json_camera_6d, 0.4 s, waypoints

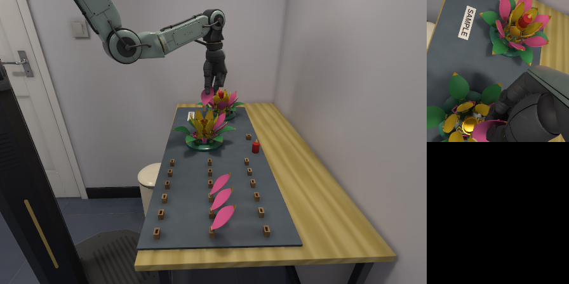R -19 -205 982, -18 98 -8, 33 14 93, 0, tips 19 47 149, 31 62 150, 8 63 150, -14 52 68. Base. Camera 509, 0 -88 -47
{"arm": {"position": [-0.019, -0.205, 0.982], "rotation": [-0.927, -0.136, 0.349, 0.332, 0.136, 0.933], "gripper": 0.000, "thumb": [0.019, 0.047, 0.149], "index": [0.031, 0.062, 0.150], "middle": [0.008, 0.063, 0.150], "ring": [-0.014, 0.052, 0.068]}, "base": [0.000, 0.000, 0.000]}

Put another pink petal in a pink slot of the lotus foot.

{"arm": {"position": [-0.033, -0.218, 1.056], "rotation": [-0.996, -0.010, 0.093, 0.092, 0.065, 0.994], "gripper": 0.000, "thumb": [0.020, 0.054, 0.146], "index": [0.030, 0.058, 0.148], "middle": [0.007, 0.060, 0.148], "ring": [-0.014, 0.052, 0.068]}, "base": [0.000, 0.000, 0.000]}
